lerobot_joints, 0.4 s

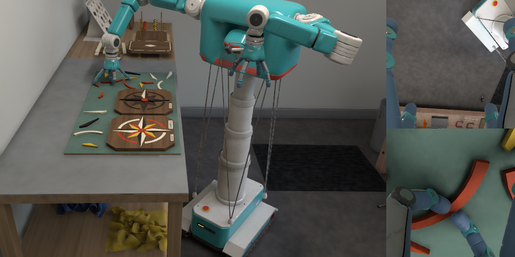R joints 27 97 -69 97 94 -46 -53, 293 -599 13, 1 -1 -100, 50 87 0, 6, tips 0 -10 112, 91 0 113, 0 10 112, -92 0 112. L joints 79 58 -54 113 -81 103 -18, 405 207 293, 0 0 -100, 0 -100 0, 126, tips 0 73 123, 73 0 123, 0 -73 123, -73 0 123. Torso joints 539. Base. Camera 1548 732 793, -73 -47 -50, -57 82 5
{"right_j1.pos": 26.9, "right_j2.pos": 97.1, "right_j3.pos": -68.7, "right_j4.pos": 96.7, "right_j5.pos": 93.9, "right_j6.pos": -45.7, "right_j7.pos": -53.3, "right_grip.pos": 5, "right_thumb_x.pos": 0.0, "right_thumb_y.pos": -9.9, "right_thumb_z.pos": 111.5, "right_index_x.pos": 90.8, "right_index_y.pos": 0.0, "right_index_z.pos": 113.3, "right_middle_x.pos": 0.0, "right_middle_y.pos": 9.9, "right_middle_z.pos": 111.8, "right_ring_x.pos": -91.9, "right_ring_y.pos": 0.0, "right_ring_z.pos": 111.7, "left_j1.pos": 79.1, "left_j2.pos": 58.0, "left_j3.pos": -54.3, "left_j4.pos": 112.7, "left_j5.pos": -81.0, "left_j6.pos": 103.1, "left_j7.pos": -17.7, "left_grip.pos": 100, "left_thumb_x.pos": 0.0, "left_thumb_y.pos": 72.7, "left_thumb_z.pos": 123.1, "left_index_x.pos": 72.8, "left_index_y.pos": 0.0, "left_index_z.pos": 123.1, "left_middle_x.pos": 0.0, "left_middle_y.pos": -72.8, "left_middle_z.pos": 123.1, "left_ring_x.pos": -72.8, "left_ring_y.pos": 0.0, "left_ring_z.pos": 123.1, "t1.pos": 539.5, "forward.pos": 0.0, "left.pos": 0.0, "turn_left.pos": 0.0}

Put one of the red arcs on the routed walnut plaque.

{"right_j1.pos": 27.1, "right_j2.pos": 97.6, "right_j3.pos": -68.5, "right_j4.pos": 97.2, "right_j5.pos": 94.3, "right_j6.pos": -46.2, "right_j7.pos": -53.4, "right_grip.pos": 0, "right_thumb_x.pos": 0.0, "right_thumb_y.pos": -6.7, "right_thumb_z.pos": 109.1, "right_index_x.pos": 87.5, "right_index_y.pos": 0.0, "right_index_z.pos": 115.2, "right_middle_x.pos": 0.0, "right_middle_y.pos": 5.1, "right_middle_z.pos": 108.2, "right_ring_x.pos": -88.1, "right_ring_y.pos": 0.0, "right_ring_z.pos": 114.4, "left_j1.pos": 79.1, "left_j2.pos": 58.0, "left_j3.pos": -54.2, "left_j4.pos": 112.7, "left_j5.pos": -81.0, "left_j6.pos": 103.1, "left_j7.pos": -17.7, "left_grip.pos": 100, "left_thumb_x.pos": 0.0, "left_thumb_y.pos": 72.7, "left_thumb_z.pos": 123.1, "left_index_x.pos": 72.8, "left_index_y.pos": 0.0, "left_index_z.pos": 123.1, "left_middle_x.pos": 0.0, "left_middle_y.pos": -72.8, "left_middle_z.pos": 123.1, "left_ring_x.pos": -72.8, "left_ring_y.pos": 0.0, "left_ring_z.pos": 123.1, "t1.pos": 539.5, "forward.pos": 0.1, "left.pos": 0.0, "turn_left.pos": 0.0}
